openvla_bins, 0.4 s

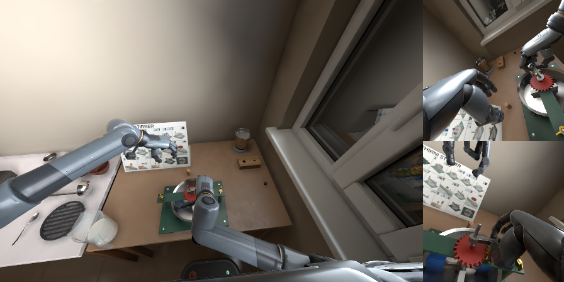R -56 217 646, -18 49 85, 12 -85 52, 1, tips 16 33 107, 25 56 109, 6 45 63, -14 43 56. L -201 74 632, 1 69 72, -87 35 -33, 44, tips 17 -16 124, 26 -77 125, 6 -77 125, -13 -41 67. Base. Head -4 46. Camera 799, 0 -70 -72

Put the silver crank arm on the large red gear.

128 128 128 128 128 128 17 127 121 129 129 135 130 128 128 128 128 128 128 128 128 128 128 128 128 117 128 128 128 128 128 128 128 128 128 128 128 128 128 128 128 128 128
